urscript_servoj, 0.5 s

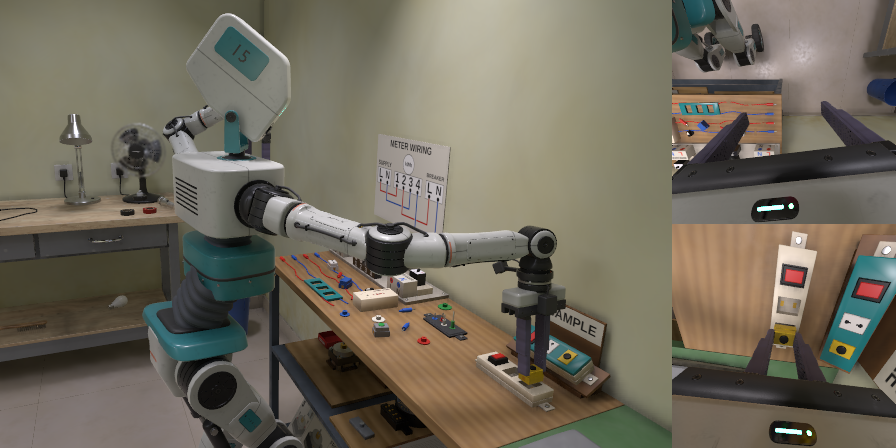R joints 73 75 -67 55 -105 91 -103, 415 -695 66, -3 -14 -99, 99 -15 -1, 34. L joints 168 73 -130 113 123 -115 40, 301 375 314, 0 0 -100, 0 100 0, 128. Torso joints 310. Base. Camera -460 -1250 605, 54 80 -26, 83 -55 3
servoj([1.2679, 1.3025, -1.1703, 0.9583, -1.8337, 1.5881, -1.7921]) # right
rq_move(188) # right
servoj([2.9234, 1.2686, -2.2615, 1.9661, 2.1451, -2.0092, 0.6944]) # left
rq_move(0) # left
set_torso([0.310])
set_base([0.000, 0.000, 0.0000])

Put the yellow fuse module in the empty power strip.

servoj([1.2326, 1.3102, -1.1755, 0.9692, -1.8154, 1.5443, -1.7882]) # right
rq_move(208) # right
set_base([0.000, 0.000, -0.0001])
